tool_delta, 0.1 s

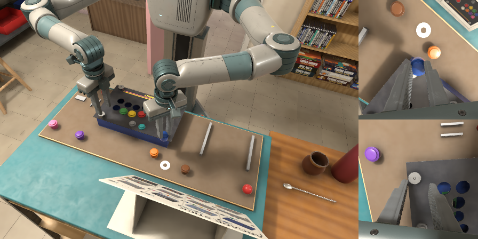R -237 707 624, 0 100 0, 51 0 86, 38. L 2 688 503, 1 100 0, -87 1 -49, 22. Base. Camera 825, 6 77 63, 100 -8 0

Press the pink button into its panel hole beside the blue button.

R556455510500500500500 L433526492499500500478 B500500500
